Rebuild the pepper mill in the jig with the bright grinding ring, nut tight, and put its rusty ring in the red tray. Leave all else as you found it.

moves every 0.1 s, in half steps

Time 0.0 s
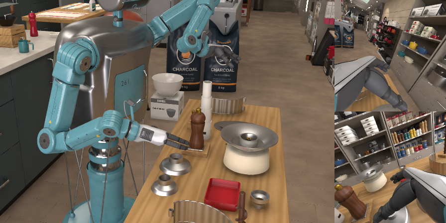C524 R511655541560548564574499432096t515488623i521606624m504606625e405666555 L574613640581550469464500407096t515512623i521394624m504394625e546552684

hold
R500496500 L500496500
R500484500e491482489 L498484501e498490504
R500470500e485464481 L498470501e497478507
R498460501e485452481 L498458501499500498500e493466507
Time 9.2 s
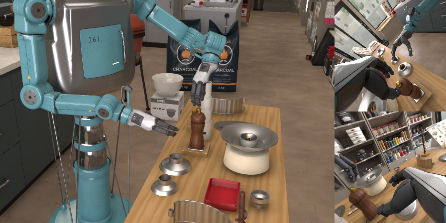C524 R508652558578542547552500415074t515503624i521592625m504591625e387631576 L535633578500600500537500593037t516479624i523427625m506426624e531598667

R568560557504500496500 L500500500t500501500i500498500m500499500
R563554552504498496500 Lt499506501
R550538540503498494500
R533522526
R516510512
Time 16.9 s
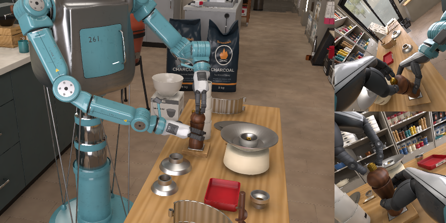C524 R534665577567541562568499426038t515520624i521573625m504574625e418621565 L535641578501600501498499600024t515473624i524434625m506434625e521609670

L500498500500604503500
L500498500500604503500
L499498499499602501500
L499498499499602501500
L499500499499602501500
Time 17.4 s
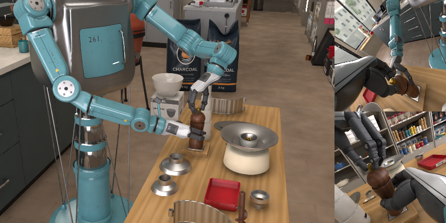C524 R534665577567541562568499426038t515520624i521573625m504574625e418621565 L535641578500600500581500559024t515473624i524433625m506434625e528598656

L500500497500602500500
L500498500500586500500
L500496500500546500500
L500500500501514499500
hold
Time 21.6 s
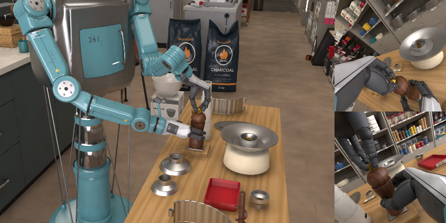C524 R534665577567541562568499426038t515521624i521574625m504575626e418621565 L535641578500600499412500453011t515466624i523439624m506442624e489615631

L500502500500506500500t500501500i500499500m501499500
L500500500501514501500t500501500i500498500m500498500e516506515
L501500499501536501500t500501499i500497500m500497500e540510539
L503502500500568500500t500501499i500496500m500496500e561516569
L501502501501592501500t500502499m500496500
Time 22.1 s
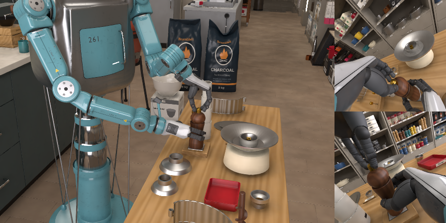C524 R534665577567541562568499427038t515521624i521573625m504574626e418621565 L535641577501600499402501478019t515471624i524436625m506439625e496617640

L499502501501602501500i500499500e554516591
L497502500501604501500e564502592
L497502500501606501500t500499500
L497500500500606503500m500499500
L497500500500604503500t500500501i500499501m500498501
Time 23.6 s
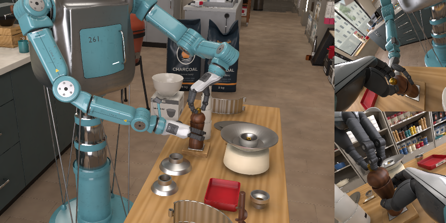C524 R534665577567541562568499426038t515521624i521573625m504574626e418621565 L535641578500600500587500550025t515473625i524433625m506433625e528595650

L500498500500582500500
L500496500500542500500
Rt502519496m500492498 L500500500501512499500
hold
L500500500
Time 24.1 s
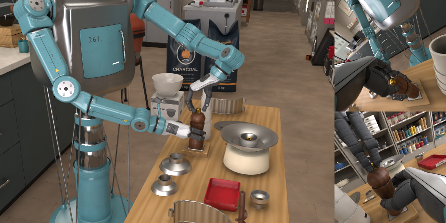C524 R534665577567541562568499426038t515520624i521573625m504574626e418621565 L535641578500600500599500514025t515473625i524433625m506433625e526588638

hold
hold
Lt500494500i500505500m500505500
L501500499500498500500
Lt500494500i500505500m500505500
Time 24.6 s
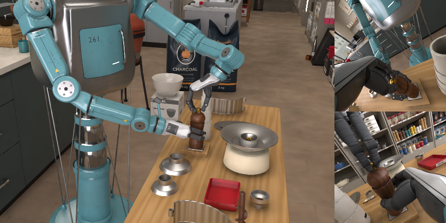C524 R534665577567541562568499427038t515520624i521573625m504574625e418621565 L535641578500600500599500515016t515468625i524437625m506437625e526588638

L500500500499496499500t500496500i500505500m500505500
L500500500499494499500t501494498i500503499m500503499
L501500501499494501500t501488496i499505498m500505497
L501502501500488503500t502484494i498506497m499507496
L500500500500476500500i498507498
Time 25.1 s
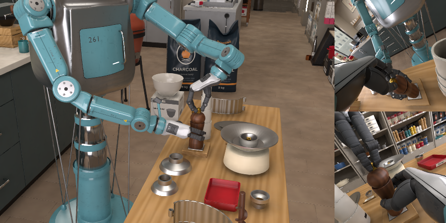C524 R534665577567541562568499427038t515520624i521573625m504574625e418621565 L535641578500600500597500523010t515465624i523440625m506439625e527590641

L500500500501446499500t502484495i499508498m499508497e514528561
L500500500500418500500
L500500500499404501500t502483494i499509497m500509497
L500500500499400501500
L500500500500398500500
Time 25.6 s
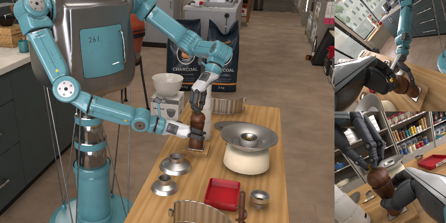C524 R534665577567541562568499427038t515520624i521573625m504574625e418621565 L535641578500600501552499586009t515465624i524440625m506440625e529600661

L500500500500398500500
L500500500497400500500
L500500500497400500500
L501500499500400500500
L501500499500398500500
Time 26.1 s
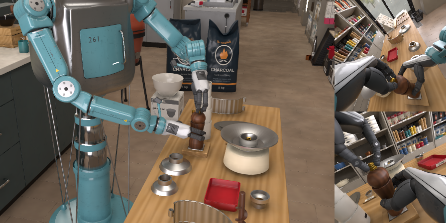C524 R534665577567541562568499426038t515520624i521573625m504574625e418621565 L535641578500600501462500593009t515465624i524441625m506440625e523608671

L501500499500398500500
L501500499500398500500
L503500500501398499500
L503502500501400499500
L501502499501400499500
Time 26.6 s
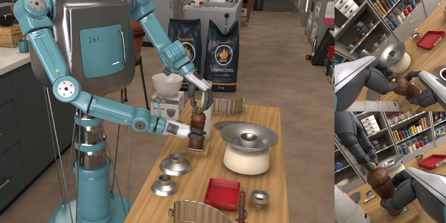C524 R534665577567541562568499426038t516520624i521573625m504574625e418621565 L535641578499600499403500524009t515465624i524441625m506440625e509617655

L501500501501400499500
L503498500501408499500e435494412
L504498498501418499500e402494409
L499502501501438499500e408492423
L496502502501468499500
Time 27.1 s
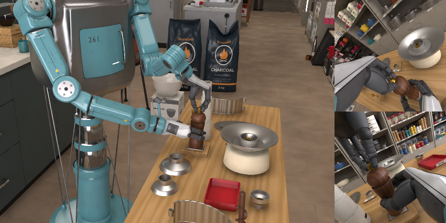C524 R534665577567541562568499427038t515520624i521573625m504574625e418621565 L534641577499600500411499454009t515465624i524441625m506440625e490615632

hold
hold
hold
hold
Lt501491497i499504499m500504498
Rt500519496i500487497m501492498 L504500501500504500500t500499500i500501500m500501500
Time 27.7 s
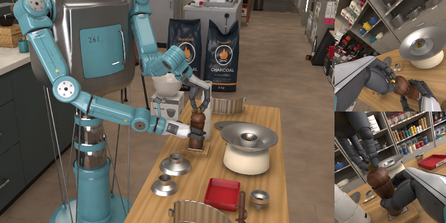C524 R534665577567541562568499426038t515520624i521573625m504574625e418621565 L534641577500600500412500452010t515466624i524441625m506441625e488615631

L504500501500512500500t500501500i500499500m500499500e513504515
L504500501500526500500t500501500i500498500m500498500e529510531
L503500500500556500500t500500499i500497500m500497500e555516561
L501502501500586500500t500501499i500496500m500496500e563522585
L500502503500600500500t500503499i500495500m500495500
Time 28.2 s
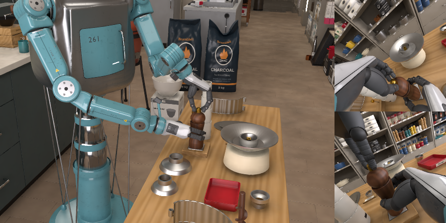C524 R534665577567541562568500426038t515520624i521572625m505574625e418621565 L535641578500600500400500497019t516471624i524437625m506437625e497618642

L499500501500604500500t499504499m500496500e560510594
L499500499500606500500t499503500i500497501
L497500500500606500500t500501500
L497500500499606501500e561474575
L497500500500606503500
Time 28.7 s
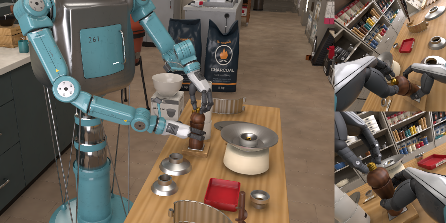C524 R534665577567541562568500426038t515520624i521572625m505574625e418621565 L535641578500600501440500580025t515474624i524434626m506434625e512617664

L499500501499604501500
L496500502499604501500
L497498503499604501500
L499498501499604501500
L500498500499604501500
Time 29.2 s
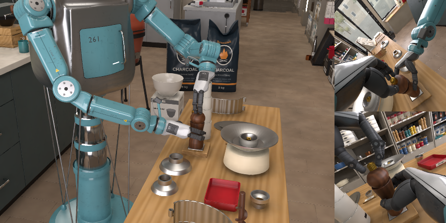C524 R534665577567541562568500426038t515520624i521572625m505574625e418621565 L535641578501600501530499595025t515474624i524434626m506434625e525605668

L499498499499604501500
L499498499499602501500
L500500500500602500500
L500500500500602500500
Rt501520495 L500498500500594500500
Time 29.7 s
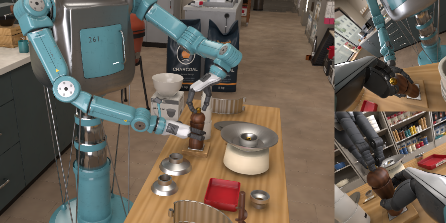C524 R534665577567541562568500426038t515520624i521572625m505574625e418621565 L535641578500600499595500532025t515474624i524434626m506434625e528593647

L500498500500560500500
L500500500501522499500
hold
L501500501
Lt500498500i500505499m500502500
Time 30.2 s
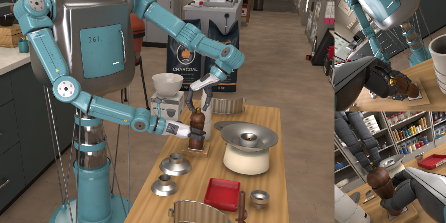C524 R534665577567541562568500426038t515520624i521572625m505574625e418621565 L535641578500600500599500514025t515474624i524434626m506434625e527588639

L500500500t500496500i500507499m500504500
L500500500501498499500m500504500
Lt500497500i499504500m500504500
L500500500500496500500t500497500i499499500m500504500
L500500500500494500500m500504500
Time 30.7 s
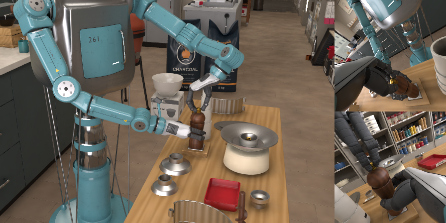C524 R534665577567541562568500426038t515520624i521572625m505574625e418621565 L535641578500600500599500516015t515469624i524439625m506439625e527589639

Rt502520496 L503500500500492500500t500497500i500499500m500499500
L503500500500488500500t500497500
L500500500500478500500i500502500m500503499
L500502500500446500500t501491497i499506498m500508497
L500502500500416500500m500507498
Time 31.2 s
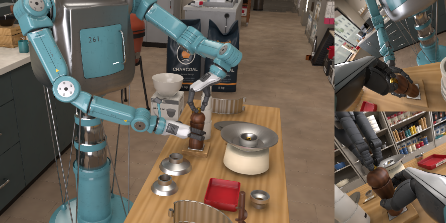C524 R534665577567541562568500427038t515520624i521572625m505574625e418621565 L535641577501600501589499546011t515466624i524439625m506440625e528593646

L500500503500402500500t501490496i499505498e509544597
L501500501499400501500t501489496i499506498m500505498
L500500500499400501500t501487496i499507498m500507497
L500500500499398501500t502486495i499508497
L500500500499400499500t502485495m499508497
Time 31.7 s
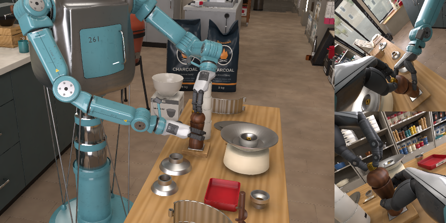C524 R534665577567541562568500427038t515520624i521573625m505574625e418621565 L535641578500600501516499599010t515465623i524440625m507441625e527603668

L500500500499400499500
L500498500499400501500
L501498499499398501500e454544478
L501500499500398500500
L501500499500398500500
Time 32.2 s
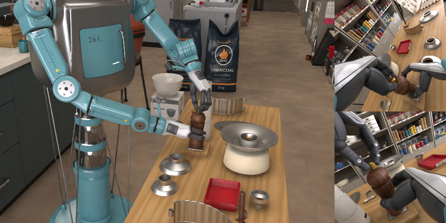C524 R534665577567541562568500426038t516520624i521573625m505574625e418621565 L535641578498600500431499572009t515465623i524440624m506442625e517613667

L501500499501400499500
L501500499501400499500
L500500500501398499500
L500500500501400499500
L501498499501408499500e439492411
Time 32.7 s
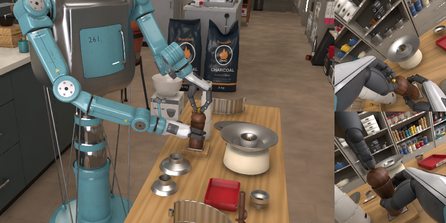C524 R534665577567541562568500426038t516520624i521573625m505574625e418621565 L535641578499600499401499488009t515466623i524440624m506442625e503617646

L503498497501418499500e406492407
L500500500503438500500e409490421
L496500502503468500500
L499500501t502486495i498506498m500505497
Lt502489496i498505499m500504498
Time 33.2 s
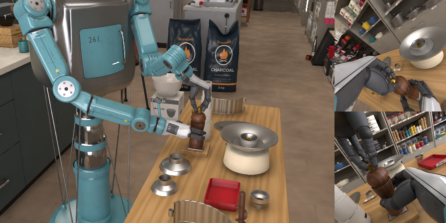C524 R534665577567541562568499426038t516520624i521573625m505574625e418621565 L535641578499600499412499452010t515466623i524440624m506442624e488615631

Li498504499m501503499
Lt501494498i500503499m500502499
L501500501500502500500t500499500i501501500m500501500
L501500501500506500500t500501500i501499500m499500500
L501500501500514500500t500501500i500498500m500498500e516506515
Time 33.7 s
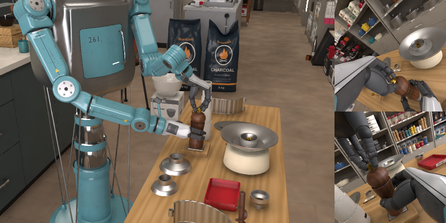C524 R534665577567541562568499426038t516520624i521573625m505574625e418621565 L535641578499600499410499455013t515468624i524439625m506441625e488615632

L501500499500534500500t500501500i500497500m500497500e540510539
L503500500500566500500t500501500i500497500m500496500e561516569
L501500501500592500500t500501500
L499502501500602500500t500501499m500498500e553518592
L497500500500604500500e563502591
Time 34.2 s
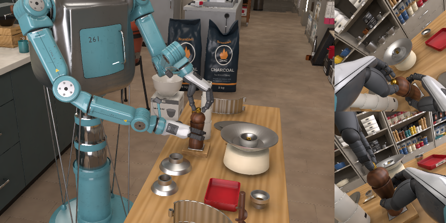C524 R534665577567541562568499426038t516520624i521573625m505574625e418621565 L535641578500600500403500525020t516472624i524436625m506437625e501619649

L499500501501602501500
L499500501500602503500t499499499
L497500500500604503500t500499500i500499500m500498500
L499500499499604501500t500501501i500498500m500497500
L500498500499602501500
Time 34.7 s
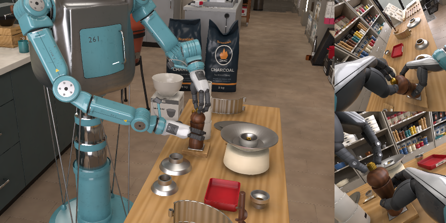C524 R534665577567541562568499426038t516520624i521573625m505574625e418621565 L535641578501600501463499593022t515472624i524435625m506435625e516614667

L500500500500602503500
L500498500499602504500i499499500m501499500
L501498499497602503500t500501500
L501498499499602501500
L499500499499602501500
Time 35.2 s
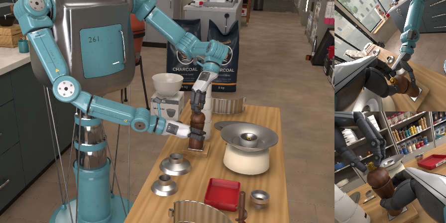C524 R534665577567541562568499426038t516520624i521573625m505574625e418621565 L535641578501600501554499584024t515473624i523434625m507434625e527603664

L499498499499602501500
L500498500500602500500
L501498499501602499500
L500498500500582500500
L500498500500544500500
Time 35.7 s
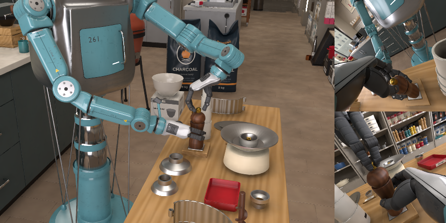C524 R534665577567541562568499426038t516520624i521573625m505574625e418621565 L535640578500600500599500516025t515473624i523434625m507433625e527590640

hold
hold
hold
hold
L499500499t500498500m500501500
L499500499500498500500t500496500i500503500m500504500
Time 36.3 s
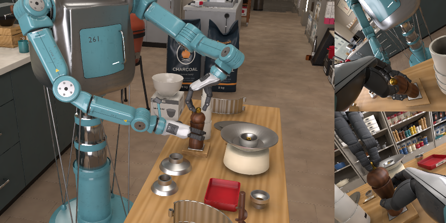C524 R534665577567541562568499426038t516520624i521573625m505574625e418621565 L535641578500600500599500514024t515473624i523434625m507434625e526588638

Lt500496500
L500500500500496500500t500496500m500504500
L500500500500494500500t500497500i500503500m500504500
L500500500500492500500t500497500i500503500m500504500
L500500500500488500500t500497500i500503500
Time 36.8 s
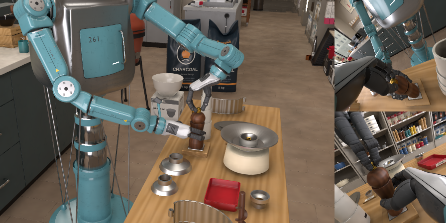C524 R534665577567541562568499426038t516520624i521573625m505574625e418621565 L535640577500600500598500520015t515468624i524438625m507439625e527589640

L500502500500478500500t500501500i500504500m500499500
L500502500500446500500t500496499i500501500m500502499
L501502501500416500500t501489497i499503499m499505498e515542589
L501500501500402500500t502482494i499506498m499508497
L499500501499400501500t502482494i499508497m499508497
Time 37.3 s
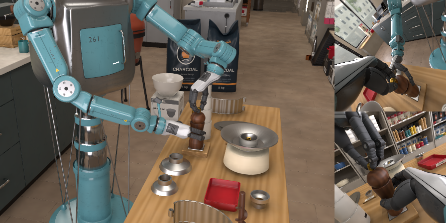C524 R534665577567541562568499427038t516520624i521573625m505574625e418621565 L535641578501600501566498575010t515465624i524439625m506441625e529597656

L499500499499400501500t502484494
L500498500499400501500t502483494i498509497m500509496
L500498500499400501500
L499500499499400501500e471538525
L499500499500400500500
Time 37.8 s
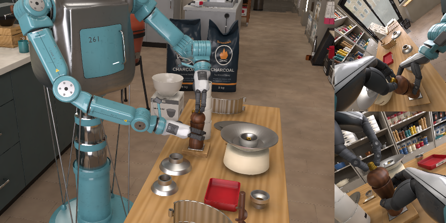C524 R534665577567541562568499427038t516520624i521573625m505574625e418621565 L535641578499600501480499598010t515465624i524440625m506441625e524607671

L500498500500398500500
L500498500499398499500
L501500499500398500500
L500500497501398499500
L499500499501398499500
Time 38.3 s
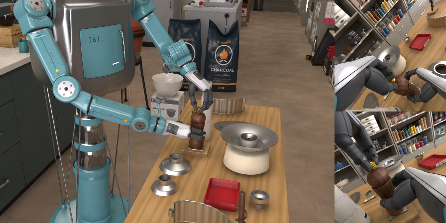C524 R534665577567541562568500426038t516520624i521573625m505574625e418621565 L535641578499600499409500541010t515465624i523440625m506441624e511616660

L500500500503400500500
L500500500503400500500
L500498497501408499500e439490411
L501498499500418500500e406492407
L499500501501436501500e409488421
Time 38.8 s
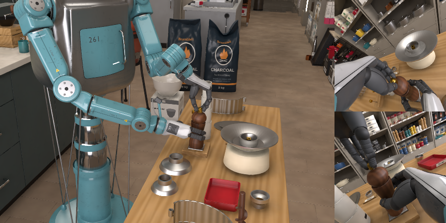C524 R534665577567541562568500426038t517520625i521573625m505574625e418621565 L535640577499600498408499460010t515466624i523440625m506441625e494616637

L493500502504468501500
L497500500t503485495i499507497m500507497
L500500500501500499500t503488496i499505498m500505498
L500500500
Lt501493498i499503499m500503499
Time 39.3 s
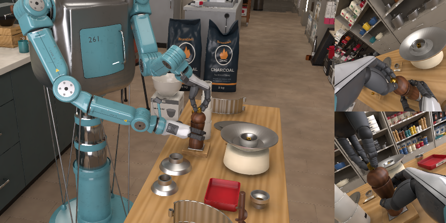C524 R534665577567541562568499426038t516520625i521573625m505574625e418621565 L534641577500600500412500453010t516466624i524440625m507441625e488615631

Lt500499500i500501500m500501500
Rt500520495 L501500501500506500500t499501500i500499500m500499500
L500500500500514500500t500501500i500498500m500498500e516506515
L501500499500534500500t500501500i500498500m500497500e539512537
L503500500500566500500t500501499i500497500m500497500e561518569
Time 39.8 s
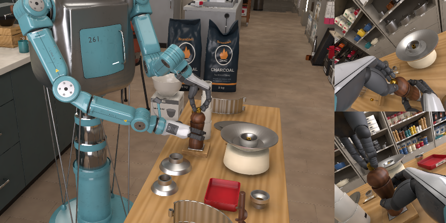C524 R534665577567541562568500426038t516520624i521573625m505574625e418621565 L535640577500600499404500470017t515470625i524438625m507439625e492616635

L500502503501592501500t500503499i500496500m500495500
L497502503501602501500t500503499m500495500e551516591
L497500500499604501500t500503500e563502591
L499500499500602503500t500502500
L499500501500602503500t500500501i500499501
